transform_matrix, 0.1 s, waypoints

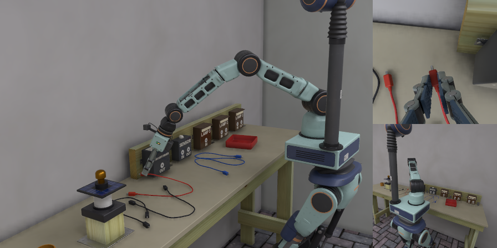R 566 502 71, 40 22 -89, 48 -88 0, 13. Base. Camera -610 1681 704, 61 -75 -26, -78 -62 -3
matrix: 0.778 0.482 0.403 0.566 0.429 -0.876 0.219 0.502 0.458 0.003 -0.889 0.071; gripper: 0.013
base: 0.000 0.000 0.000

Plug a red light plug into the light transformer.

matrix: 0.826 0.371 0.424 0.542 0.334 -0.929 0.161 0.462 0.453 0.008 -0.891 0.087; gripper: 0.000
base: 0.000 0.001 -0.001
